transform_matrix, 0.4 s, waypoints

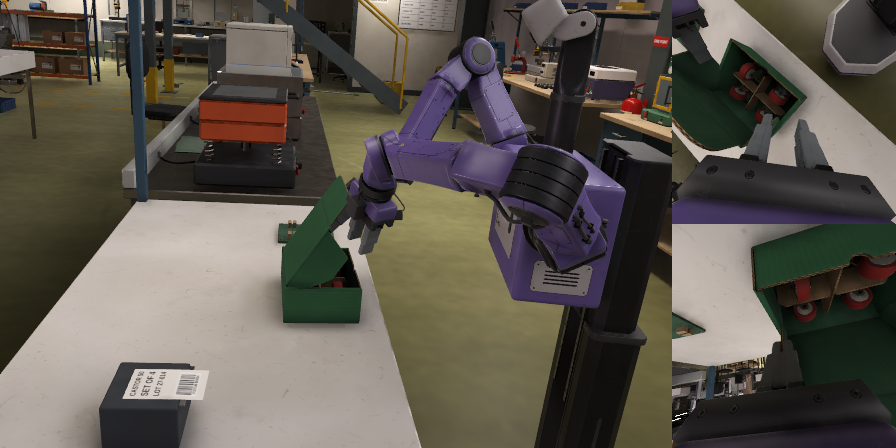R 508 -86 147, 69 12 -71, -15 99 2, 2. L 430 132 195, 17 -35 -92, -58 72 -38, 33. Base. Camera 399 1256 626, 7 -94 -33, -99 -10 7
right matrix: -0.707 -0.148 0.691 0.508 -0.088 0.989 0.121 -0.086 -0.701 0.025 -0.712 0.147; gripper: 0.002
left matrix: -0.798 -0.580 0.165 0.430 -0.597 0.721 -0.353 0.132 0.085 -0.380 -0.921 0.195; gripper: 0.033
base: 0.000 0.000 0.000

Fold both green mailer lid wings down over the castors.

right matrix: -0.706 -0.145 0.693 0.509 -0.088 0.989 0.117 -0.086 -0.702 0.021 -0.712 0.146; gripper: 0.000
left matrix: -0.571 -0.815 0.096 0.449 -0.412 0.183 -0.893 0.142 0.710 -0.549 -0.440 0.226
